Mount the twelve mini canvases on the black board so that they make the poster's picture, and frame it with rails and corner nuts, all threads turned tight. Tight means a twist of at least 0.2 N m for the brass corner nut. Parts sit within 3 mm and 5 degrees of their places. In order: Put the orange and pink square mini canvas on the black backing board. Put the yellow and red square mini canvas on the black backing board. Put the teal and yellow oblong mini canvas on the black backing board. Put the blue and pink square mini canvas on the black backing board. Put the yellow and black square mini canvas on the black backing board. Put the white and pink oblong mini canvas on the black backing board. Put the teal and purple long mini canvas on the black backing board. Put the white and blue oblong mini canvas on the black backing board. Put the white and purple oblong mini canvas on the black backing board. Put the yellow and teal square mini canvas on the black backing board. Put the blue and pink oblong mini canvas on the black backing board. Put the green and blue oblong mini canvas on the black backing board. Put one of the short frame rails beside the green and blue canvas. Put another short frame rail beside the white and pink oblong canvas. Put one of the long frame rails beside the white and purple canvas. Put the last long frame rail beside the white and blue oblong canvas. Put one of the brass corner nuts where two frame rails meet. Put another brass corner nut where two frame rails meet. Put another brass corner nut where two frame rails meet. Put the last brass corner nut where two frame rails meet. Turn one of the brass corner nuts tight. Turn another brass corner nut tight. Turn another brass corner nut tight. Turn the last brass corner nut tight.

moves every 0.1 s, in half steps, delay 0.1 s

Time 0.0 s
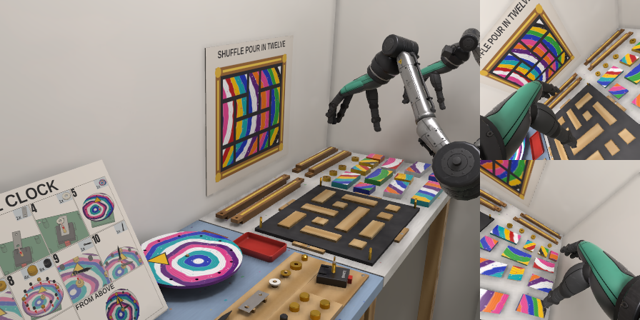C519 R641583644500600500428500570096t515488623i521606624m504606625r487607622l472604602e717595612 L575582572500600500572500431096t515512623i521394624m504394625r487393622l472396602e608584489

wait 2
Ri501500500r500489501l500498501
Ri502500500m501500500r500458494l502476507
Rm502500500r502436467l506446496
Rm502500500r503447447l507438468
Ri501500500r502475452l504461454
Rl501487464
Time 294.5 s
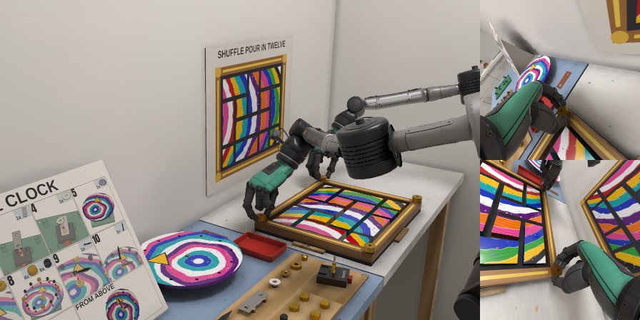C519 R563631615498600501404498474018t514531624i524564625m506564626r490541563l479539557e666563607 L515633544497600499594503535018t517470624i524437625m506436625r490460565l479461558e557569471

R500498496500572502500t502509498i499494499m500494498r500500497 L500500496500572498500t498490497i499506498m500505498r500500497l501499497
R500500496500568502500t502510497l501500498 L500500496500570498500r500500497e478488428
R500500496500572500500t503510497r500500497l500500498 L500498496500574500500m500504499l500500498
R500500496500576500500i499494498l500500498 L498498494500578500500r500500497l500500498
R498498498500582500500r500501497l500500498 L498500494500582500500e487480435
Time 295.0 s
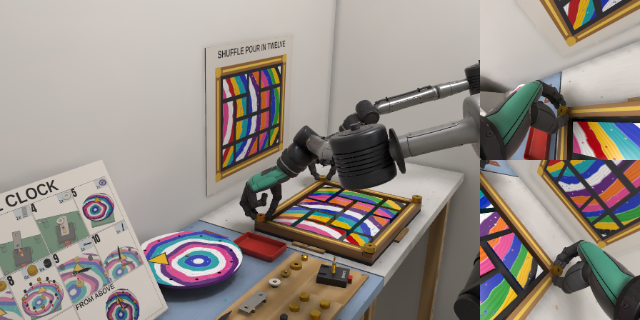C519 R563631615497600502407497537018t514531624i524564626m506564626r490540559l479540554e669560609 L515633544497600500596503471017t517469624i524438625m506436625r490460561l479461555e551566453

R498498498502588500500 L498500496500588498500t497491498r500499497l500499498
R496498498502594500500r500501498l500501498 L498502494500594498500e490468453
R496498498502590500500 L498502494502592498500
R498498500502578498500 L498500494502580498500r499499498l500499498
R498498500500570498500r499501499l500501499 L498500496500570498500
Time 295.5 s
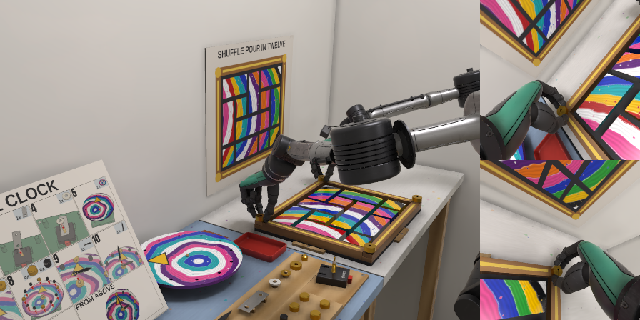C519 R563631615498600504458495591018t515530624i524563625m506564626r490541557l478541551e658566604 L515633544499600501549502413017t515469624i524437625m506435625r490459558l479459552e549560444

R498498500500568498500 L496500498500568500500m500507498
R498498500500570498500 L496500498502570500500r500498499
R498498500500570498500e433508461 L496498498502572498500
R498498500500570498500 L498498500502574498500
R498498500500568498500 L496498500502570498500e515534559
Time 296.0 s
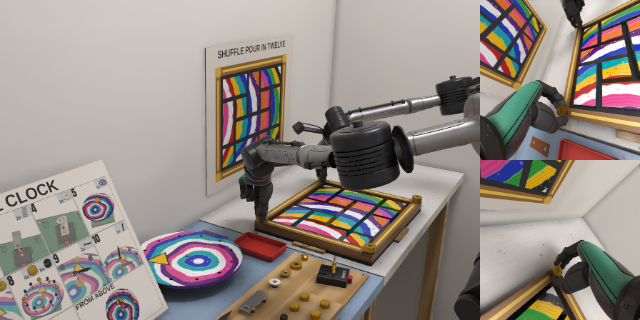C519 R562631615500600504516496599018t514530624i524563625m506563625r490542556l478542551e643570595 L515633544501600502489502401017t515469624i524438625m506436625r490457556l478459551e550565450

R500498500500562498500 L498498500502562498500
R500498500500542498500 L498498500502540500500
L498498500500518500500
hold
hold
